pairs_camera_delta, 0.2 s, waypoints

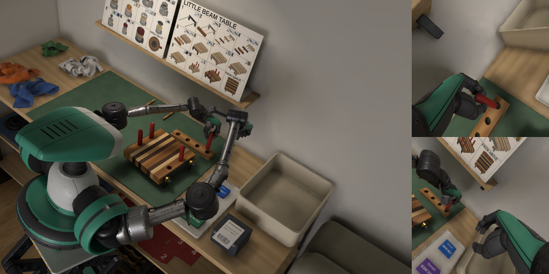R 111 9 1644, -14 73 67, 41 -57 71, 26, tips 15 26 125, 24 68 126, 7 67 125, -10 40 66, -21 39 60. L 21 -3 1921, -14 73 67, -86 25 -45, 13, tips 14 -32 124, 24 -60 126, 6 -59 125, -10 -42 56, -22 -42 51. Base. Camera 2232, 14 -73 -67

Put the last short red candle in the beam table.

R: position x=+0 y=+0 z=+0 grip=+1 thumb thumb_x=+0 thumb_y=+0 thumb_z=+0 index index_x=+0 index_y=+0 index_z=+0 middle middle_x=+0 middle_y=+1 middle_z=+0 ring ring_x=+0 ring_y=+0 ring_z=-1 little little_x=+0 little_y=+0 little_z=+0 | L: position x=+0 y=-3 z=-15 grip=-12 thumb thumb_x=+2 thumb_y=-14 thumb_z=-4 index index_x=-2 index_y=+10 index_z=-3 middle middle_x=+0 middle_y=+5 middle_z=-2 ring ring_x=+0 ring_y=+0 ring_z=+0 little little_x=+1 little_y=+1 little_z=+1 | base forward=+0 left=+0 turn_left=+0.0
